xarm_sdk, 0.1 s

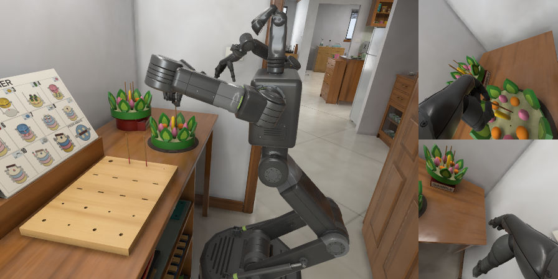R 283 -413 273, 0 0 -100, 93 -37 0, 96, tips 15 -12 123, 21 106 124, 4 106 125, -13 107 122, -28 104 102. L 453 -93 176, 6 -6 -100, -70 71 -9, 0, tips 17 -38 106, 19 -53 108, 7 -45 63, -10 -43 56, -22 -42 51. Base. Camera 25 1026 536, 20 -89 -40, -97 -24 5
right.set_servo_cartesian([283.1, -412.9, 272.7, 179.8, -0.1, 68.6])
right.set_gripper_position(850)
right.move_thumb(15.0, -12.1, 123.1)
right.move_index(21.1, 105.7, 124.2)
right.move_middle(4.0, 106.3, 125.3)
right.move_ring(-12.5, 106.7, 121.6)
right.move_little(-28.1, 104.4, 102.2)
left.set_servo_cartesian([452.8, -92.6, 176.1, -174.9, 0.1, -135.1])
left.set_gripper_position(0)
left.move_thumb(17.3, -37.5, 105.8)
left.move_index(19.0, -52.8, 107.6)
left.move_middle(6.5, -44.5, 62.6)
left.move_ring(-10.3, -42.7, 56.2)
left.move_little(-22.0, -42.0, 50.7)
base.move(0.0, 0.0, 0.0)

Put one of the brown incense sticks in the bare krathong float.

right.set_servo_cartesian([283.0, -412.9, 272.8, 179.7, -0.1, 68.6])
left.set_servo_cartesian([453.3, -92.7, 170.3, -174.8, 0.1, -135.1])
left.move_thumb(17.7, -43.5, 103.2)
left.move_index(20.0, -46.5, 103.7)
left.move_middle(6.5, -44.6, 62.7)
left.move_ring(-10.7, -42.2, 56.0)
left.move_little(-21.3, -41.2, 51.2)
base.move(0.1, -0.1, 0.0)
